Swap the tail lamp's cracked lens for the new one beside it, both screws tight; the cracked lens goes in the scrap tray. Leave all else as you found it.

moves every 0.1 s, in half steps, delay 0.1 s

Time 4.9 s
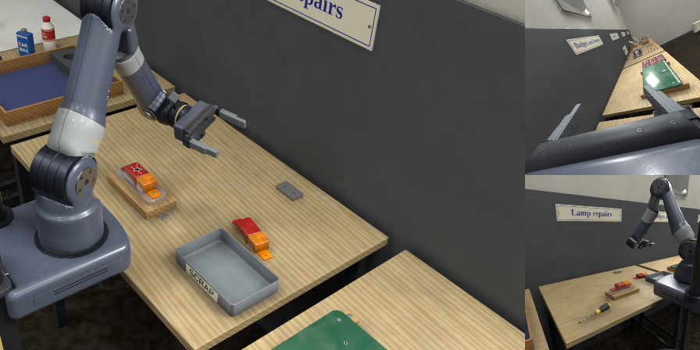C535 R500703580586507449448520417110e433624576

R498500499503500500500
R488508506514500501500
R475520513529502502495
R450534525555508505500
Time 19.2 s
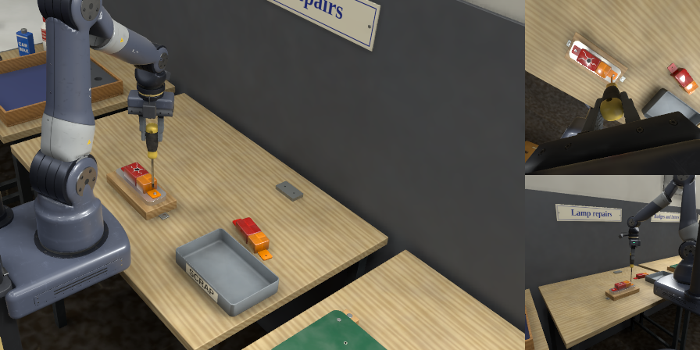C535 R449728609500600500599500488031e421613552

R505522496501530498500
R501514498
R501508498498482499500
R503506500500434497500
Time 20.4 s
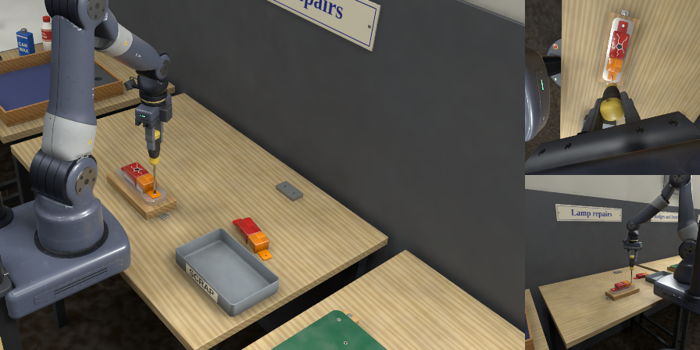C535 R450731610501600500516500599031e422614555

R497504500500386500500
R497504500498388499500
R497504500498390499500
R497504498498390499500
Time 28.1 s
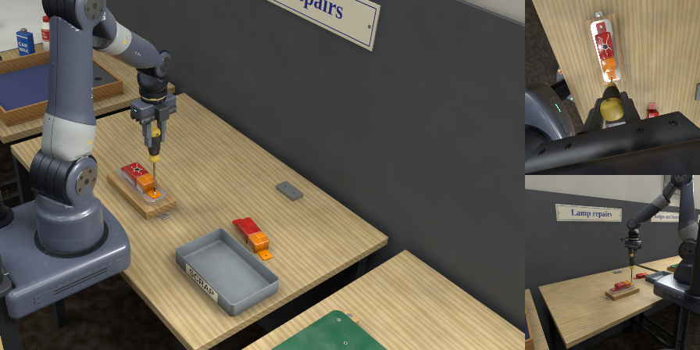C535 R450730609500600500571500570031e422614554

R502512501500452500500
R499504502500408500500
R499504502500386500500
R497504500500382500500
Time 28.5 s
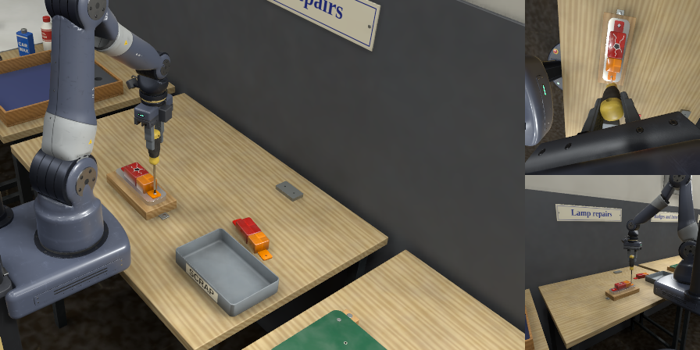C535 R450731610501600500522500598031e422614555

R498504499500384500500
R498504499500384500500
R498504499500382500500
R497504498500382500500
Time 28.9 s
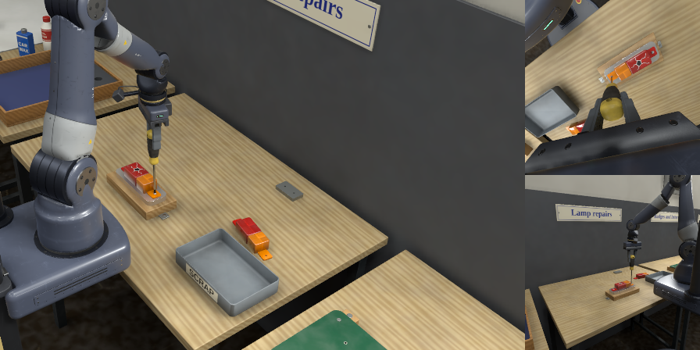C535 R449731610500600500431500573031e422614555

R497504498500382500500
R498504496500382500500
R498504496498384499500
R498504496498382499500
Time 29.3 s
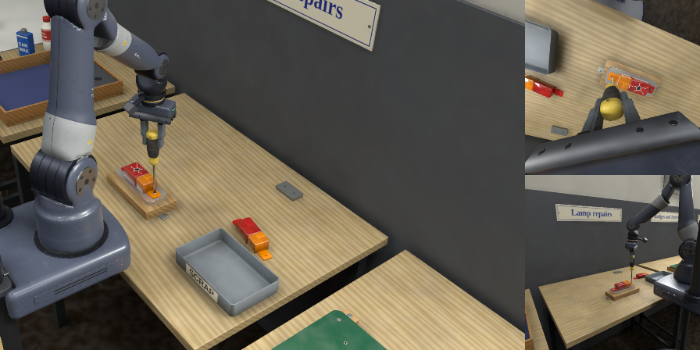C535 R449731610500600500400500493031e422614555

R499504494498380499500
R499504494500382500500
R502504494498384499500
R501504496498382499500
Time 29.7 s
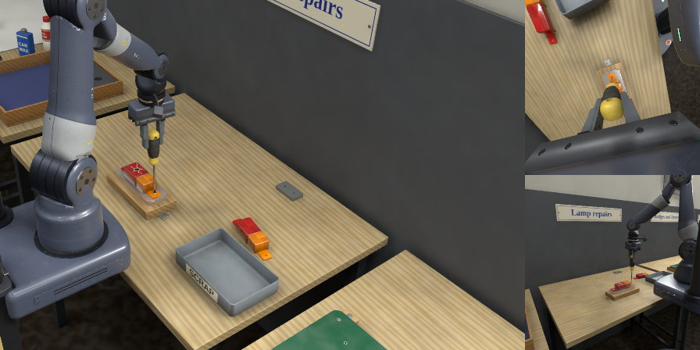C535 R449731610500600500433500425031e422614554

R502502494498382499500
R502502494501384498500
R504502495501384498500
R505502496500382497500
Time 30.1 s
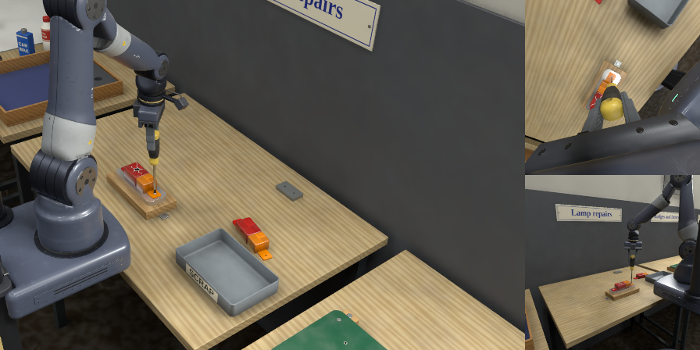C535 R449731609500600500514500401031e422614554

R504502498500382497500
R504502498501392498500
R504494498501432498500
R501486498500482500500
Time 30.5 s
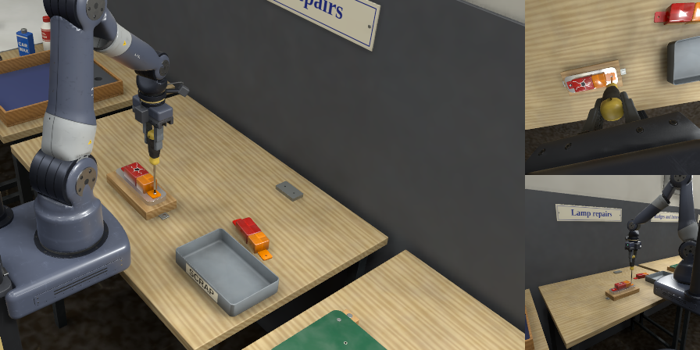C535 R449730609500600500577500436031e422614554

R500486500500544500500
R498494499500592500500
R498498499500612500500
R498498499500614500500
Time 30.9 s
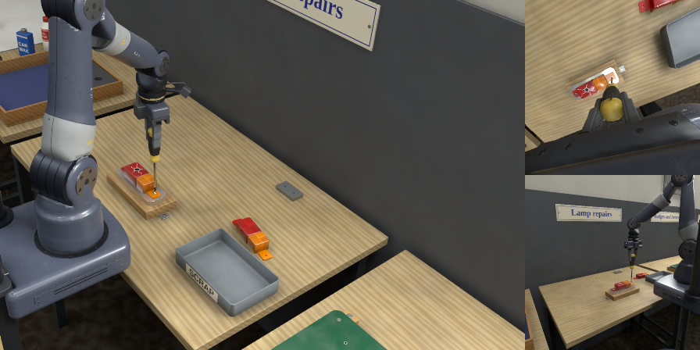C535 R449729609500600500531500405031e421613553

R497498500500614500500
R497500500500618500500
R500500500500616500500
R502500501500614503500
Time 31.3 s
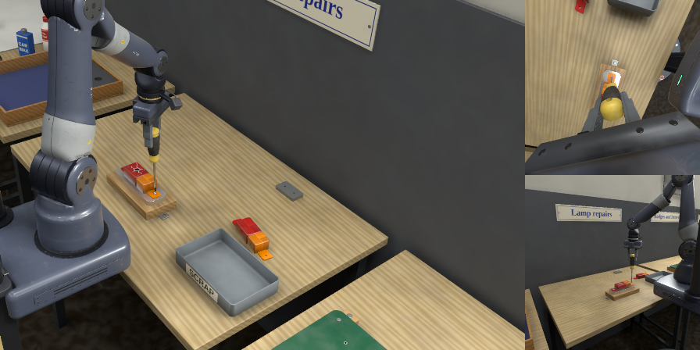C535 R449729609501600500447500415031e421613553

R500498503502616501500
R500498500500616500500
R500498500500618500500
R502500501499616502500
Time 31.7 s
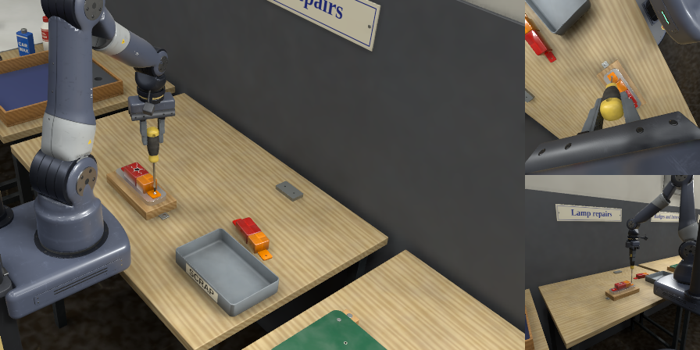C535 R449729610500600500401500487031e421614553

R503500500500614503500
R503498500502614501500
R504498498500618500500
R504498498500618500500
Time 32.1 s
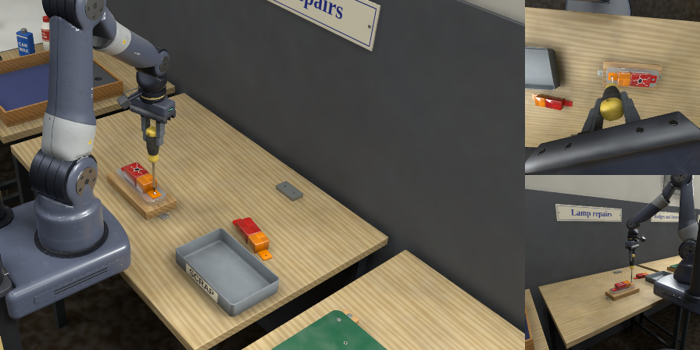C535 R449729610500600500427500568031e421614554

R504500498500614500500
R502500497500614500500
R502498497500616500500
R502498497502616501500
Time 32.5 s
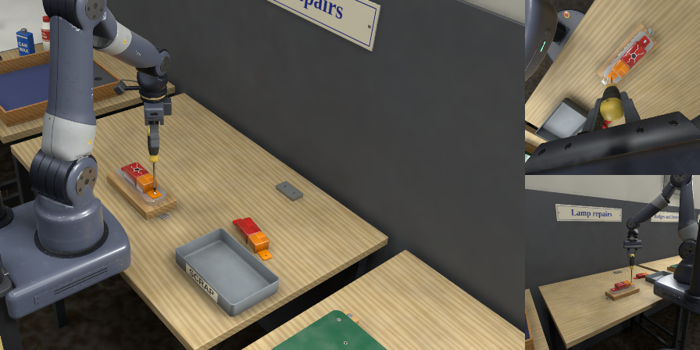C535 R450729610500600500517500599031e421614554

R501498496502616501500
R501498496499606502500
R500498497500568500500
R501500498500524500500
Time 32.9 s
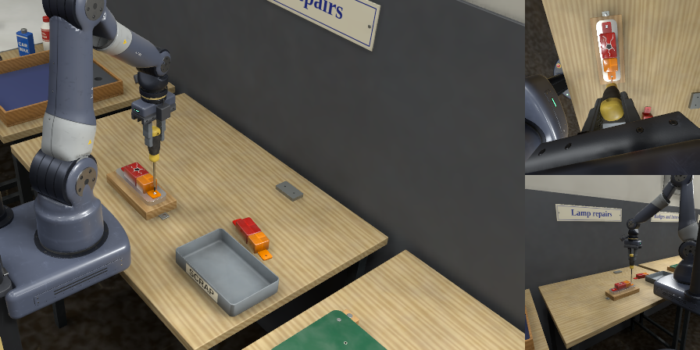C535 R450729610500600500570500571031e421614553

hold
R501500498500500500500
hold
hold
R498506499
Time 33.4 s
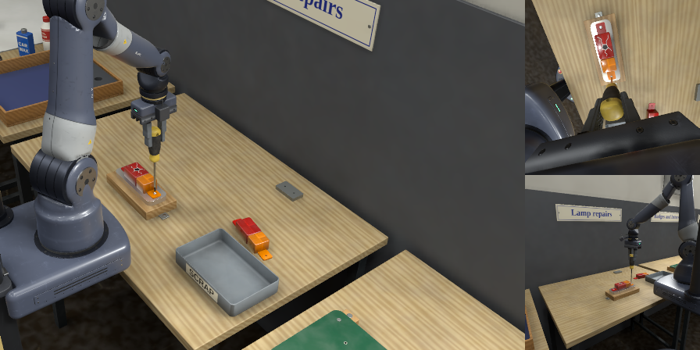C535 R450729610500600500571500570031e421614554

R498514499500492500500
R498512499500452500500
R498504499502408501500
R497502500502388501500
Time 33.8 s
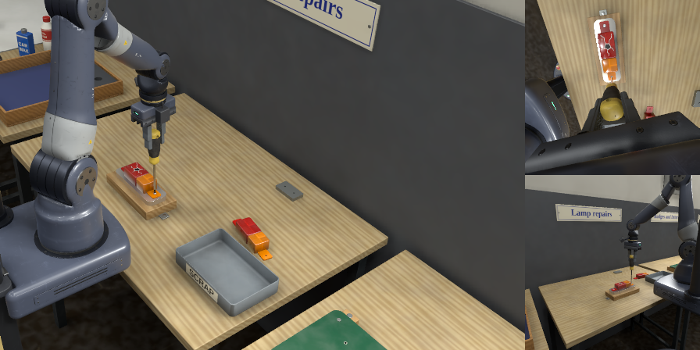C535 R450731610501600500552500586031e422614555

R497502500500384500500
R497502500500384500500
R498502499500384500500
R498502499499382502500
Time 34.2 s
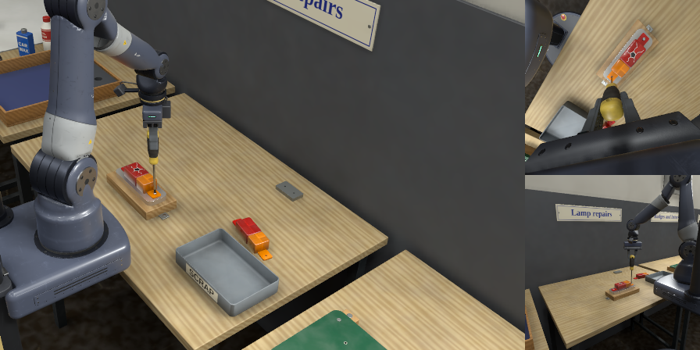C535 R449731610501600500468500595031e422614555

R498502499499384502500
R497502498500384500500
R496502495500382500500
R498502496500382500500
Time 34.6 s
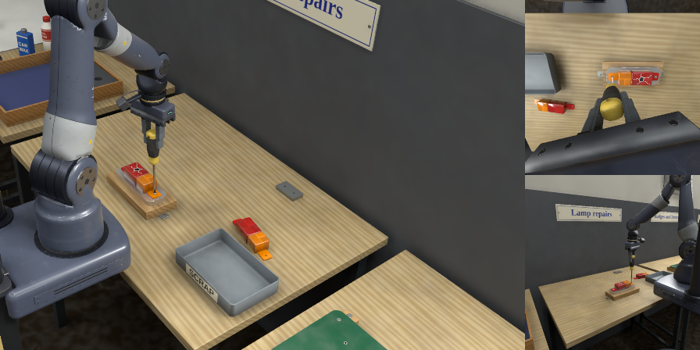C535 R449731610500600501407500536031e422614554

R498502496500382500500
R498502496498382499500
R498502496498382499500
R501502496500384500500
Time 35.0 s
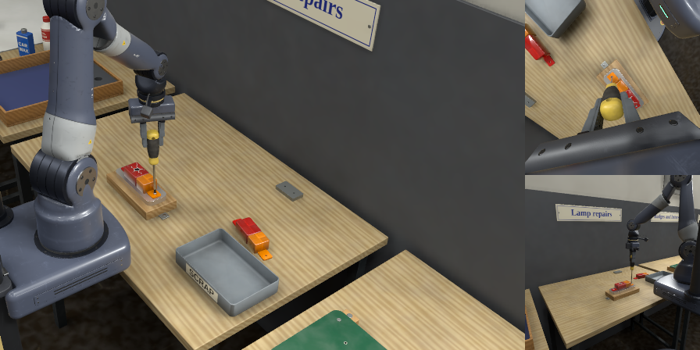C535 R449731610500600501413501451031e421614554

R501502496500382500500
R501502496500382500500
R502502497500382500500
R502502497500384500500
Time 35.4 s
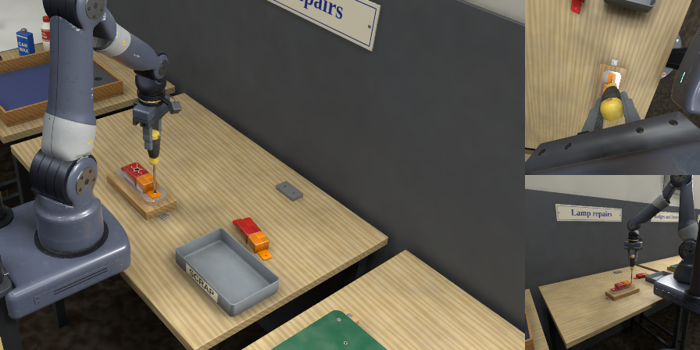C535 R449731609500600500482500402031e422614554

R502502497501382498500
R502502497501382498500
R504500498501390498500
R503492500500434500500
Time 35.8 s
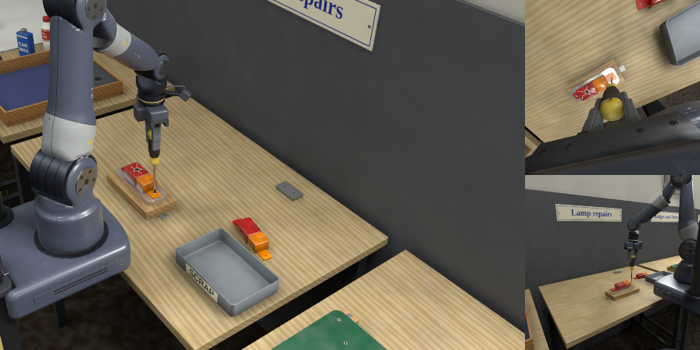C535 R449731609500600500571500430031e422614554

R501484498500484500500
R498486499500544500500
R498494499500592500500
R498498499500610500500
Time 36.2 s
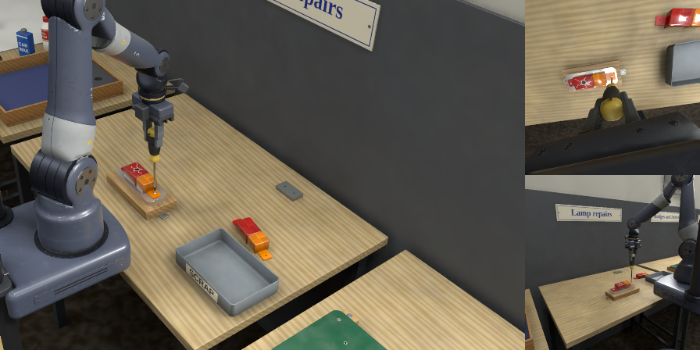C535 R449728609500600500559500420031e421613553

R498498499500614500500
R498498499500616500500
R500500500499614502500
R499500502500614503500
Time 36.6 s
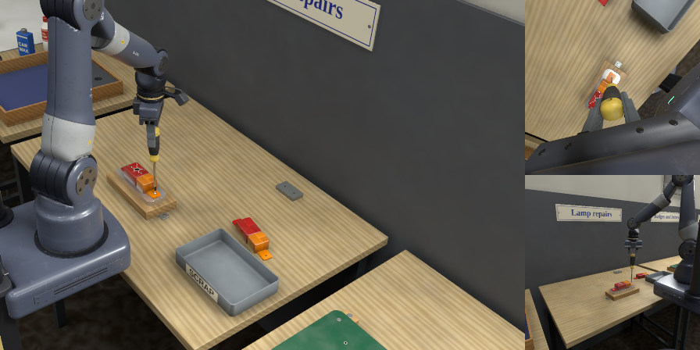C535 R449728609500600500478500403031e421613553

R499500502500618500500
R500498500500616500500
R500498500500616500500
R502498501500616500500
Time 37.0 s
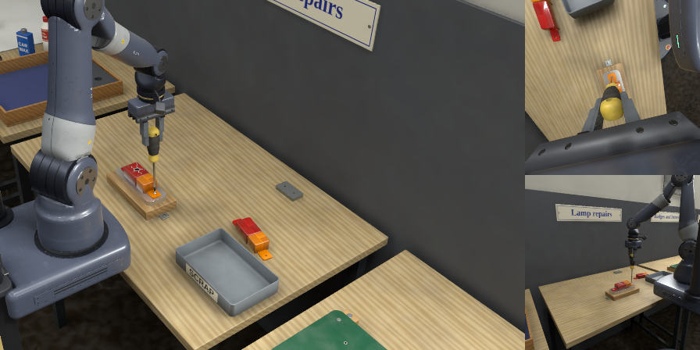C535 R449728610500600500406500465031e421613553

R502500501500616503500
R501500498500614503500
R501498498500618500500
R503498500500616500500
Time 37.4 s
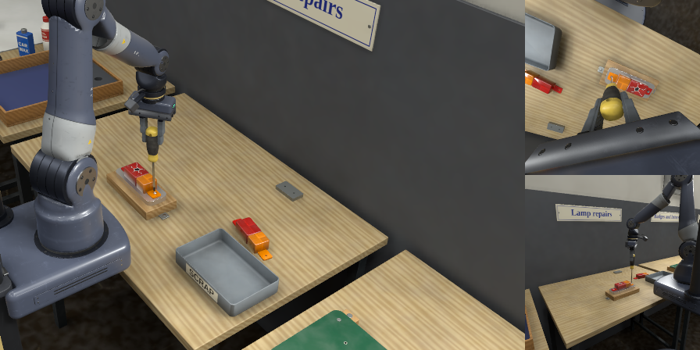C535 R449728610500600500409500541031e421614553

R503498500500614500500
R504500498500614500500
R502500497502616501500
R502498497502614501500
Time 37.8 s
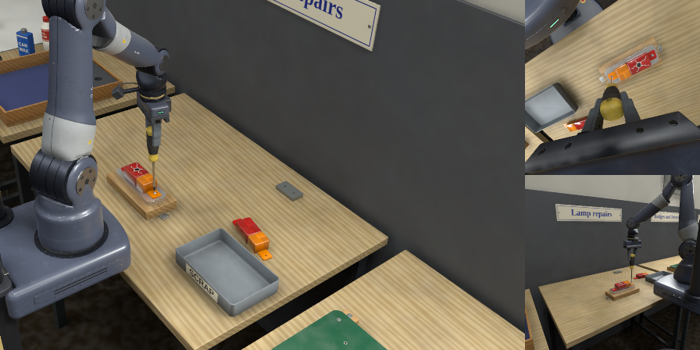C535 R449728610500600500473500596031e421614553

R502498497500614500500
R502498497499618502500
R501500496500610503500
R500500497500566500500
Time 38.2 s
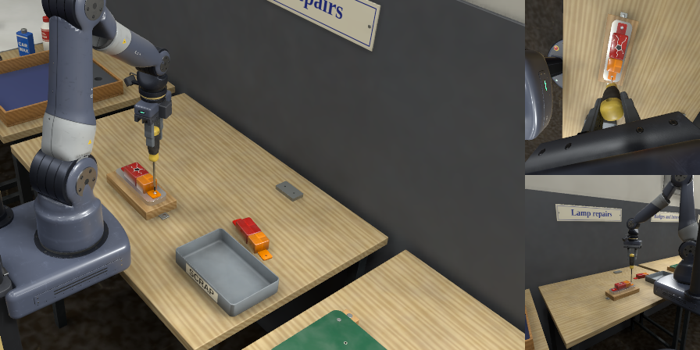C535 R450728610500600500557500582031e421614553

R500498497500522500500
hold
R501498498500500500500
hold
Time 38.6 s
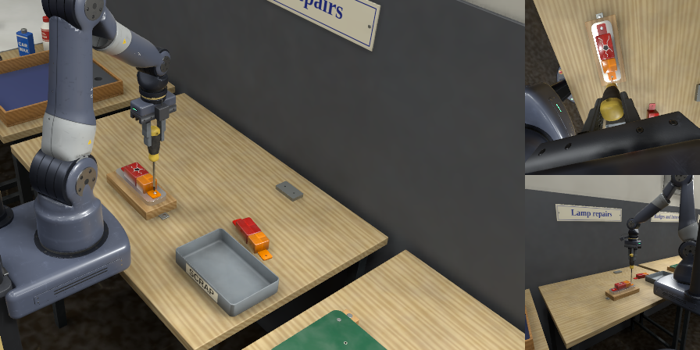C535 R450728610500600500571500570031e421614553

hold
R501510498
R500518500501492498500
R500512500501452498500
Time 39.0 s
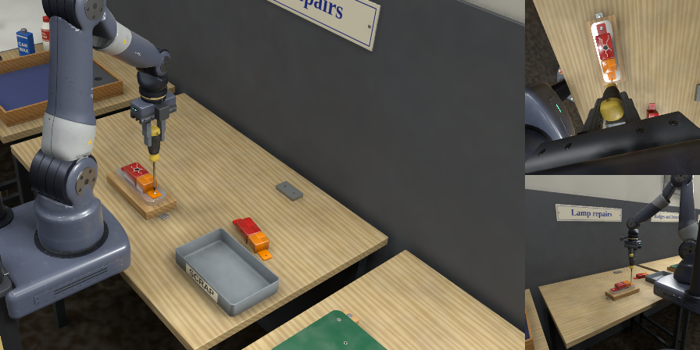C535 R450730610500600500571500571031e422614554

R499502502500408500500
R499502502500390500500
R498502499500384500500
R497502498500382500500
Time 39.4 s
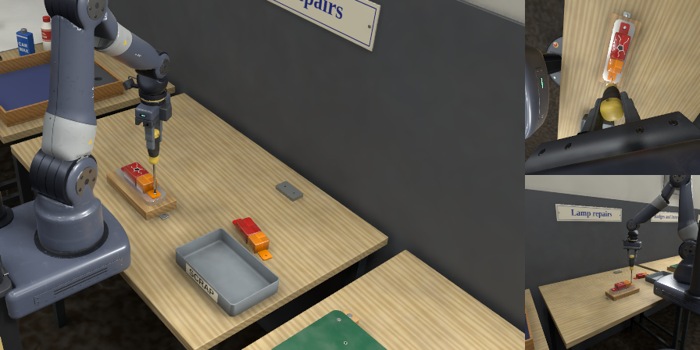C535 R450731610501600500511500599031e422614555

R497502498500384500500
R497502498500384500500
R498502499500386500500
R498502496498384499500
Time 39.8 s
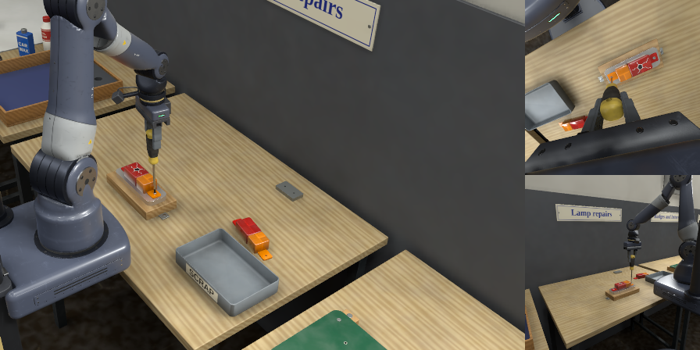C535 R449730610501600501430500572031e422614554

R498502496498384499500
R498502496498384499500
R501502496498384499500
R501502496500382500500
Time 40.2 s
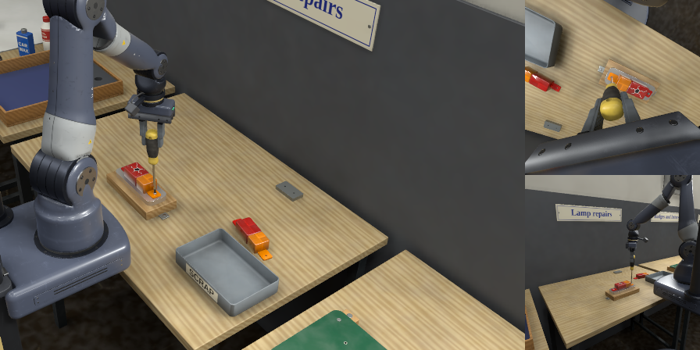C535 R449730610500600500402500482031e421614554

R501502496500384500500
R501502496498382499500
R502502497500384497500
R502502497501384498500
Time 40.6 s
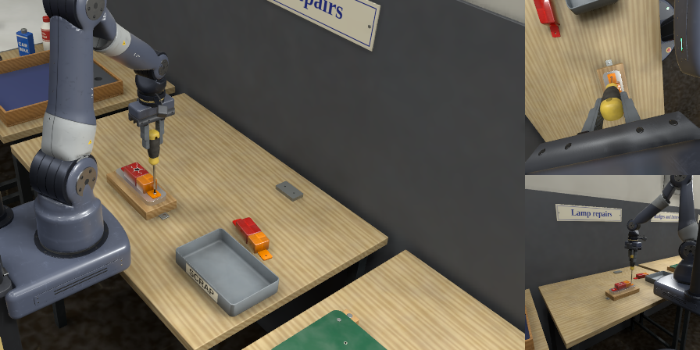C535 R449730609500600500452500412031e421614554

R502502497501384498500
R504502498501384498500
R504502498501382498500
R503502500501384498500
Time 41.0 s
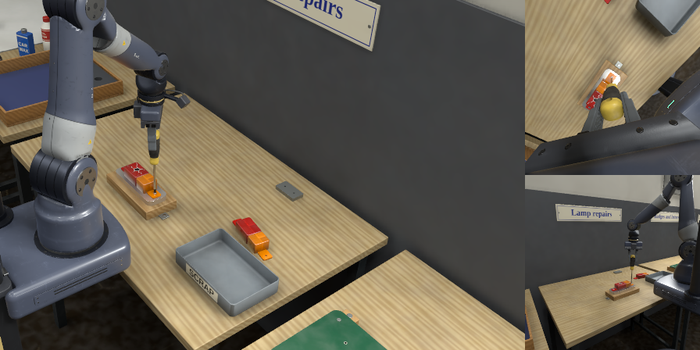C535 R449730609500600500526500403031e422614554

R503502500501392498500
R503502500501432498500
hold
R501502498500496500500
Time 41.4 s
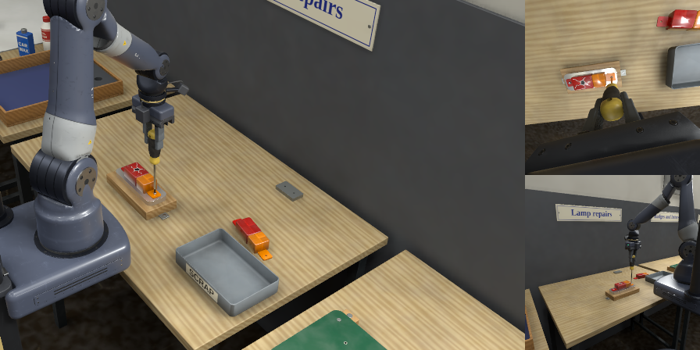C535 R449730609500600500578500437031e422614554

hold
hold
R499484502500510500500
R495466504500526500500
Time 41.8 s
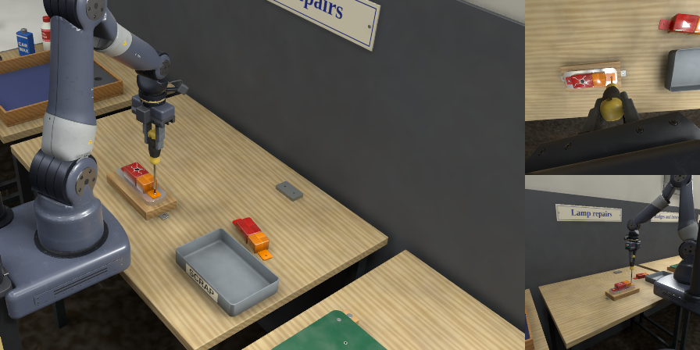C535 R449729609500600500576500435031e421614553

R488456509500556500500
R482458514500584500500
R480466520500600500500
R480476520502606501500
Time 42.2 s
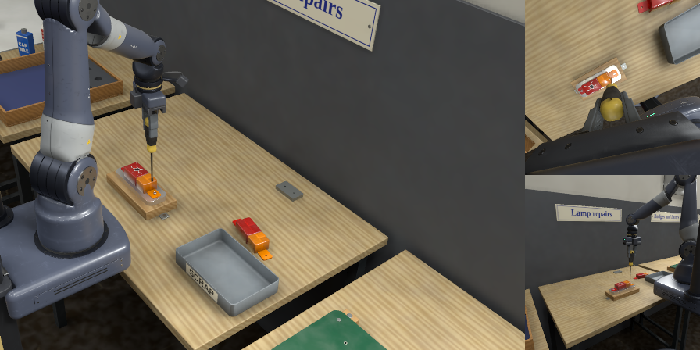C535 R446721612501600500529500404031e418613550

R480484520502606501500
R478488518500608503500
R478490518499606502500
R480492520500606500500
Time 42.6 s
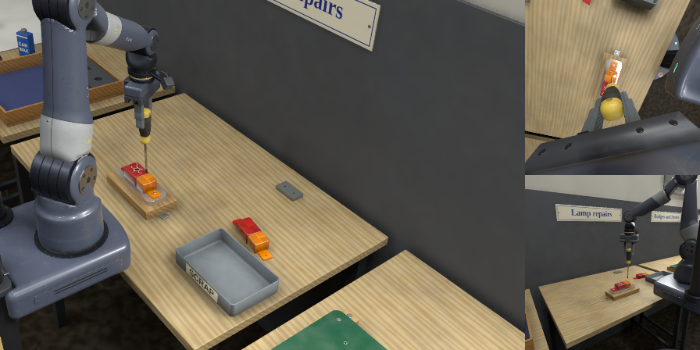C535 R441718618500600500443500418031e418613550

R480494520500608500500
R479494517502606501500
R479496517500606503500
R478498518500608503500
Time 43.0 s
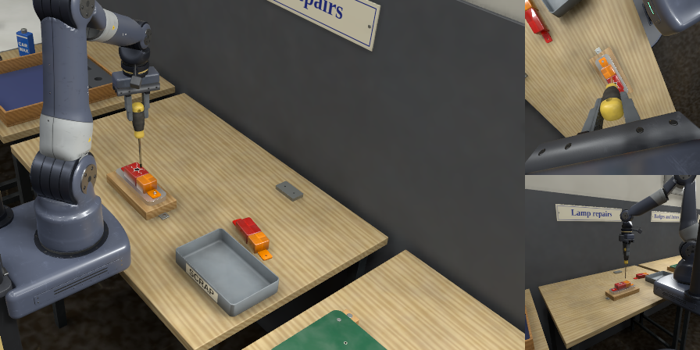C535 R437717621500600500403500475031e417613553

R480498520500608500500
R480498520500610500500
R478500518502606501500
R478500518502608501500
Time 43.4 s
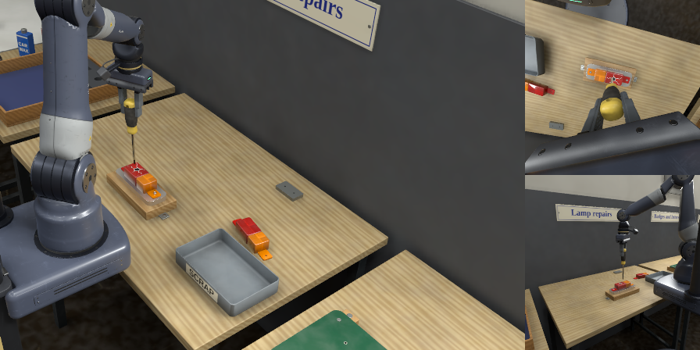C535 R432717626501600500416500554031e416614556

R480500520500608503500
R480502520500610503500
R481502518500608500500
R479504517500606500500
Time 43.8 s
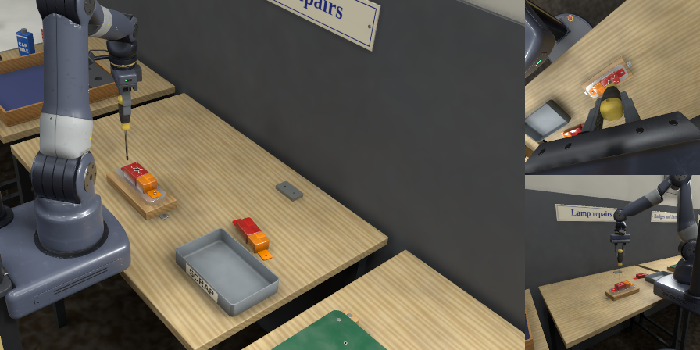C535 R427718631500600500492500600031e416615560

R478508518502610501500
R480512520502610501500
R480522520500606500500
R482532516499596502500
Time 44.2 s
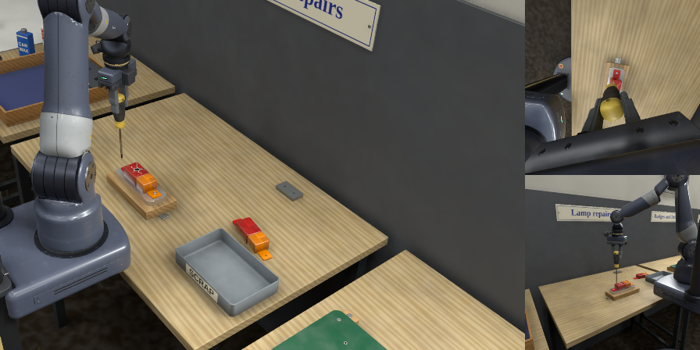C535 R423721635501600500559500581031e415616565

R488530509502560501500
R496522502502522501500
R500514497500506500500
hold
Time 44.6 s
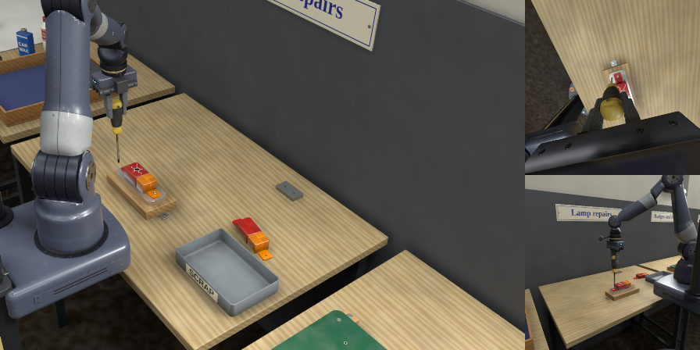C535 R421727637500600500579500562031e415618569

hold
hold
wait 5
R506500499500514500500
R512502501500532500500
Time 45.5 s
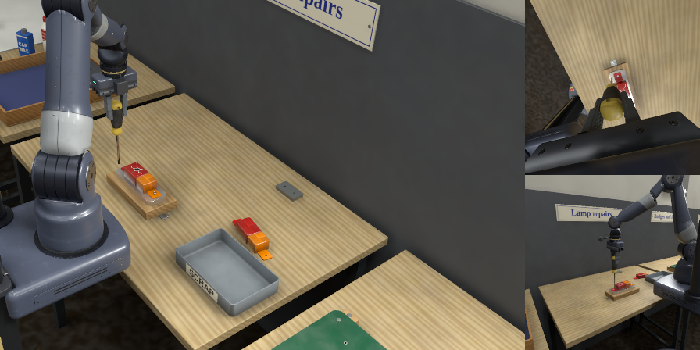C535 R422727637500600500583500556031e415618569

R519506505500558500500
R524510506500574500500
R520514503500564500500
R514516501502542501500
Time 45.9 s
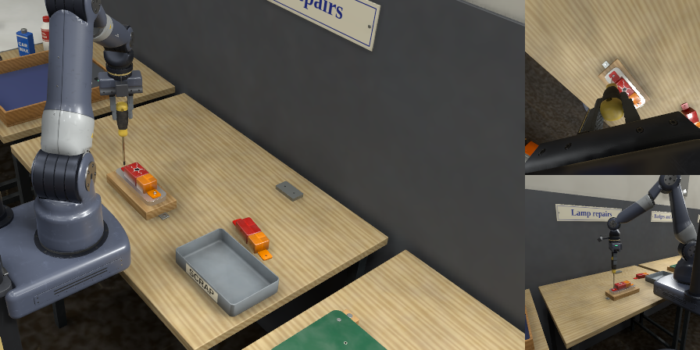C535 R425729638500600500599500516031e417619572

R507512501502520501500
R501508498500498500500
R501504498500454497500
R501504498501412498500
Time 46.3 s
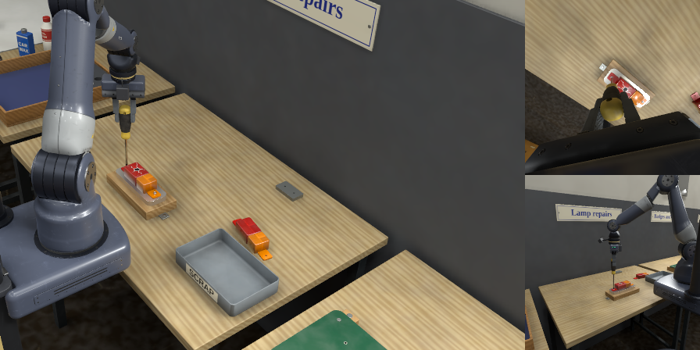C535 R426731639500600500598500521031e417620573

R501504498501392498500
R500504500501388498500
R500502500500388497500
R498502499500386497500
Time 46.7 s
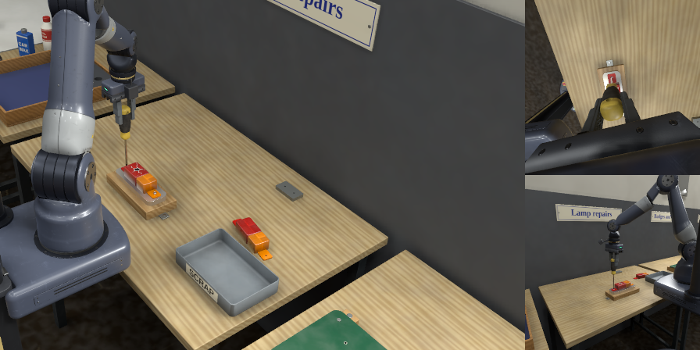C535 R426731639500600500542500591031e417620573

R500502497500388500500
R500502497500388500500
R500502497498390499500
R498502496500388497500
